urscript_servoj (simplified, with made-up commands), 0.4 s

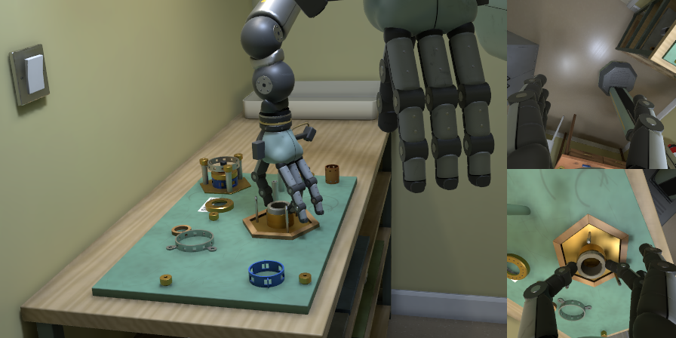R joints 87 54 -118 114 -63 -14 17, 417 -285 63, 0 -1 -100, -64 77 0, 41, tips 0 -30 145, 23 77 145, 0 28 146, -23 79 145. L joints 0 130 4 126 -66 34 -135, 379 412 382, 0 0 -100, 0 -100 0, 126, tips 0 76 145, 23 -74 147, 0 -74 147, -23 -74 147. Torso joints 858. Base. Camera 543 924 540, -6 -95 -32, -99 9 -6
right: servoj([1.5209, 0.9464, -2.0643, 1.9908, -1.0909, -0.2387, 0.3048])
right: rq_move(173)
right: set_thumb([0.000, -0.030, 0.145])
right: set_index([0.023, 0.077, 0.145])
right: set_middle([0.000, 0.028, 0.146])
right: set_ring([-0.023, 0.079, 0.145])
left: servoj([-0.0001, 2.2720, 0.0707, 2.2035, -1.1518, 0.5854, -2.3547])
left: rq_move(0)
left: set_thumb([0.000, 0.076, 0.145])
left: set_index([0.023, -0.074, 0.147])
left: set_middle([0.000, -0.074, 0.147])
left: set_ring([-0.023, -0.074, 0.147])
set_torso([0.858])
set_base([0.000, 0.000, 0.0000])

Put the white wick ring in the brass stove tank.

right: servoj([1.5213, 0.9468, -2.0641, 1.9919, -1.0910, -0.2395, 0.3054])
right: rq_move(171)
right: set_thumb([0.000, -0.031, 0.145])
right: set_index([0.023, 0.078, 0.145])
right: set_middle([0.000, 0.029, 0.146])
set_base([0.000, 0.000, 0.0003])
